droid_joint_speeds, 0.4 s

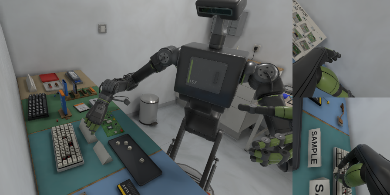R joints -1 47 2 119 39 -68 -17, 448 -368 91, 20 -33 -92, 86 50 1, 2, tips 14 35 125, 16 59 125, 7 44 68, -10 41 60, -21 40 55. L joints 39 30 7 118 -120 79 -94, 524 200 433, 33 -93 -17, -92 -35 14, 96, tips 15 12 123, 21 -106 124, 4 -106 125, -13 -107 122, -28 -104 102. Torso joints 450. Base. Camera 895 165 633, -77 -45 -46, -54 84 8

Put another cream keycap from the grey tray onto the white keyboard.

[0.56, 0.20, -0.27, -1.22, 1.37, 0.30, -1.93, 1.00, 0.000, 0.005, 0.000, 0.000, -0.003, 0.000, 0.000, 0.000, -0.005, 0.000, 0.001, -0.003, -0.001, 0.003, -0.005, 0.00, 0.00, 0.00, 0.00, 0.00, 0.00, 0.00, 0.00, 0.000, 0.000, 0.000, 0.000, 0.000, 0.000, 0.000, 0.000, 0.000, 0.000, 0.000, 0.000, 0.000, 0.000, 0.000, -0.001, 0.000, 0.000, 0.000]
